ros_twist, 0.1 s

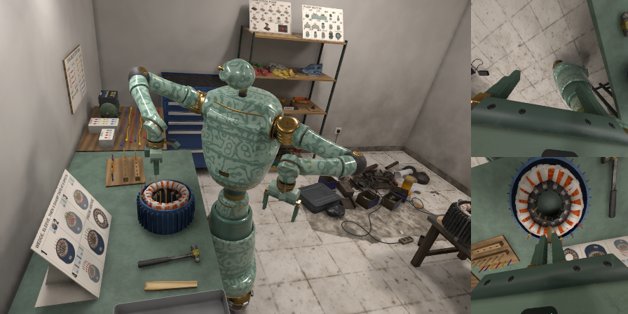R 433 -175 1057, -1 0 -100, 72 70 -1, 10. L 339 359 1040, 0 0 -100, 0 -100 0, 110. Base. Camera 1245 585 1772, -78 -38 -49, -49 86 11

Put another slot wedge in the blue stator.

right_twist: {linear: {x: 0.013, y: 0.013, z: -0.154}, angular: {x: 0.00, y: 0.00, z: 0.00}}
right_gripper: {position: 0.000}
left_twist: {linear: {x: 0.000, y: 0.000, z: 0.000}, angular: {x: 0.00, y: 0.00, z: 0.00}}
left_gripper: {position: 0.110}
cmd_vel: {linear: {x: 0.000, y: 0.000}, angular: {z: 0.00}}
